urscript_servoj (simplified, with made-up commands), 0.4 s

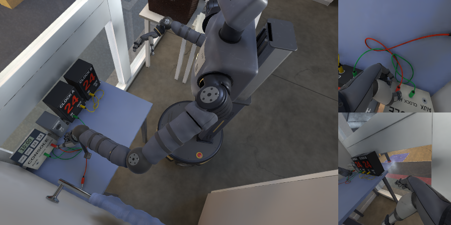R joints -16 19 23 106 79 -67 -1, 417 -269 91, 5 81 -58, 100 -7 0, 96, tips 15 -12 123, 21 106 124, 4 106 125, -13 107 122, -28 104 102. L joints 57 42 -78 64 51 -39 -104, 703 372 56, 84 39 -38, 15 50 85, 15, tips 15 -26 124, 15 -68 125, 6 -43 74, -10 -40 66, -21 -39 59. Torso joints 634. Base. Camera 232 559 1052, -2 -42 -91, -99 -14 9
right: servoj([-0.2721, 0.3311, 0.3972, 1.8505, 1.3778, -1.1632, -0.0094])
right: rq_move(0)
right: set_thumb([0.015, -0.012, 0.123])
right: set_index([0.021, 0.106, 0.124])
right: set_middle([0.004, 0.106, 0.125])
right: set_ring([-0.013, 0.107, 0.122])
right: set_little([-0.028, 0.104, 0.102])
left: servoj([0.9984, 0.7310, -1.3675, 1.1190, 0.8823, -0.6853, -1.8226])
left: rq_move(216)
left: set_thumb([0.015, -0.026, 0.124])
left: set_index([0.015, -0.068, 0.125])
left: set_middle([0.006, -0.043, 0.074])
left: set_ring([-0.010, -0.040, 0.066])
left: set_little([-0.021, -0.039, 0.059])
set_torso([0.634])
set_base([0.000, 0.000, 0.0000])

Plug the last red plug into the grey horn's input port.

left: servoj([0.9869, 0.7894, -1.2988, 1.2416, 0.8358, -0.8161, -1.5385])
left: set_ring([-0.010, -0.040, 0.065])
set_base([0.000, 0.000, -0.0001])
